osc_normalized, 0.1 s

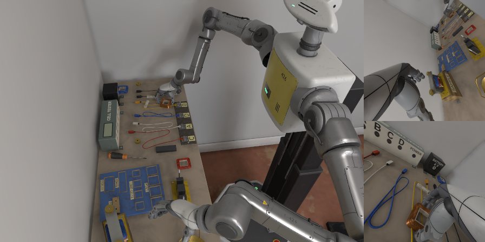R 522 -490 18, 2 -1 -100, 92 -38 3, 58, tips 12 8 134, 25 82 135, 7 82 135, -11 44 63. L 579 432 341, 47 18 -87, -50 86 -8, 104, tips 9 10 133, 25 -112 135, 6 -113 135, -11 -113 131. Base. Camera 592 756 1109, -10 -70 -71, -99 14 0

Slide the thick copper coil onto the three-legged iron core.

[-0.001, 0.000, 0.090, 0.000, 0.000, 0.000, 0.16, -0.006, 0.004, -0.002, 0.000, 0.000, 0.000, 0.000, 0.000, 0.000, 0.000, 0.000, 0.000, 0.002, -0.002, 0.000, 0.000, 0.000, 0.000, -1.00, 0.000, 0.000, 0.000, 0.000, 0.000, 0.000, 0.000, 0.000, 0.000, 0.000, 0.000, 0.000, 0.000, 0.000, 0.000]
